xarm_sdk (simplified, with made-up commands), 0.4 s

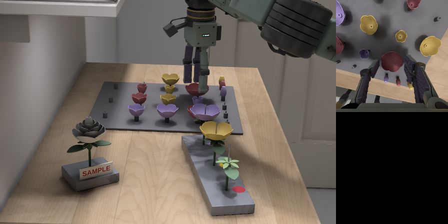R 639 -126 905, 0 0 -100, 29 -96 0, 63. Base. Camera 702 1134 1327, 0 -93 -37, -100 -1 3
arm.set_servo_cartesian([638.9, -126.2, 904.8, -179.9, 0.1, 16.6])
arm.set_gripper_position(446)
base.move(0.0, 0.0, 0.0)

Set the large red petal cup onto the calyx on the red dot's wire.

arm.set_servo_cartesian([638.8, -126.3, 898.9, -180.0, 0.1, 16.6])
base.move(-0.1, 0.1, 0.0)
